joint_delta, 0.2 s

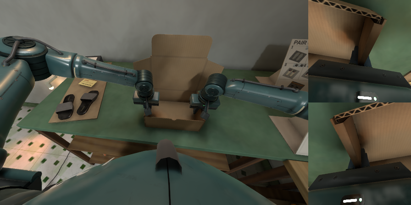R joints 76 45 -90 108 66 -79 66, 467 -175 33, 21 -1 -98, 1 100 -1, 9. L joints 95 24 -113 102 77 -66 81, 467 70 33, 21 0 -98, 2 100 0, 10. Torso joints 405. Base. Head 5 48. Camera 108 7 481, 67 6 -74, 9 -100 0

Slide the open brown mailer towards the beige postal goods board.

R500500499500499498500499 L499500500500500500500499 B500500500
